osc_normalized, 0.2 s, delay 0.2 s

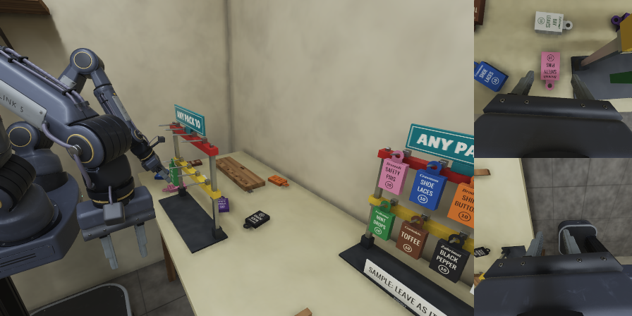R 292 -510 224, 0 0 -100, -100 -5 0, 40. L 501 88 79, 52 -2 -86, -8 -100 -3, 76. Base. Camera 300 -920 559, 45 81 -38, 87 -49 -2

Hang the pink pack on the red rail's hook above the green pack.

[0.000, 0.000, 0.000, 0.000, 0.000, 0.000, 0.27, 0.011, 0.001, -0.008, -0.007, 0.013, -0.003, -0.39, 0.000, 0.000, 0.000]
